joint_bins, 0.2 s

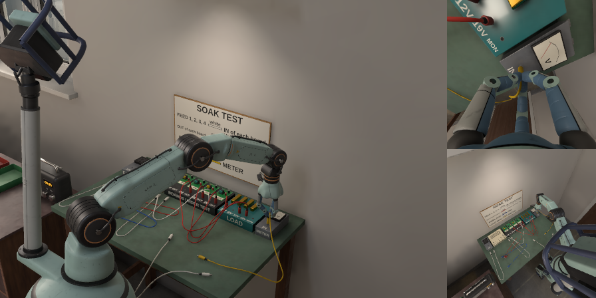R joints 21 55 49 3 67 38, 611 -248 92, 1 -1 -100, 50 -87 1, 0, tips 0 -6 145, 6 4 145, -7 7 146. Torso joints 262. Base. Camera -752 -960 1131, 74 51 -45, 58 -81 3

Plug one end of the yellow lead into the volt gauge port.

128 128 128 128 128 128 0 128 128 128 128 128 128 128 128 128 128 128 128 128
